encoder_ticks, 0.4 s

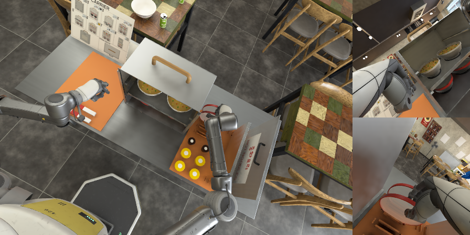R joints 61 51 -54 76 55 -61 38, 826 -340 163, 0 0 -100, 100 1 0, 18, tips 16 34 134, 26 68 135, 7 67 135, -11 43 71. L joints 39 71 -53 137 7 -59 77, 604 211 250, 48 -13 -87, -84 22 -50, 0, tips 22 -47 87, 19 -50 134, 7 -47 80, -11 -44 72. Torso joints 749. Base. Camera 334 -156 1077, 37 1 -93, 45 -87 17
2737,2628,1439,2913,2669,1355,2478,18,16,34,134,26,68,135,7,67,135,-11,43,71,2490,2856,1443,3611,2126,1376,2929,0,22,-47,87,19,-50,134,7,-47,80,-11,-44,72,749,0,0,2048

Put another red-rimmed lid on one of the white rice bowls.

2737,2628,1439,2913,2669,1354,2478,6,17,39,134,26,61,135,7,59,136,-11,43,72,2490,2856,1443,3611,2125,1376,2929,0,23,-48,87,19,-52,135,7,-47,80,-11,-44,72,750,0,0,2048
